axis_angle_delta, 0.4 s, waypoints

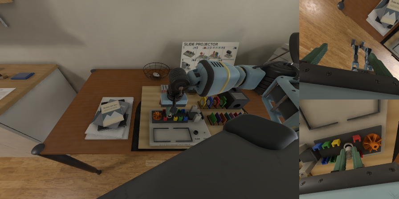R 417 -256 89, 1 -1 -100, 39 92 0, 16. L 397 303 401, 0 0 -100, 0 -100 0, 110. Base. Head -24 47. Camera 181 -33 519, 62 -28 -73, -41 -91 0

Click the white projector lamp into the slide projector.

right position: 0.0 -0.1 -0.2; rotation: -0.70 0.70 -0.12 0.1; gripper: 0.0
left position: 0.0 0.0 0.0
base: 0.0 0.0 0.0
